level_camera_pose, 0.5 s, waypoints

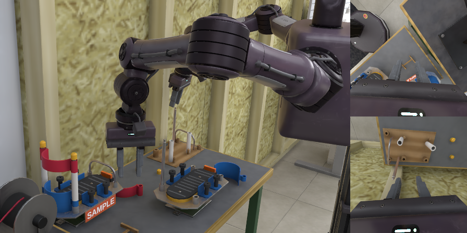R 28 543 1663, -19 98 9, -42 0 -91, 36. L -83 482 928, 0 100 1, -97 0 -23, 32. Base. Camera 760, 2 34 94, 100 -5 0
R507636666481598509458500409036 L479621482500600501403500477032 B500500500

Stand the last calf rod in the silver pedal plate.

R508637679479597513447500415036
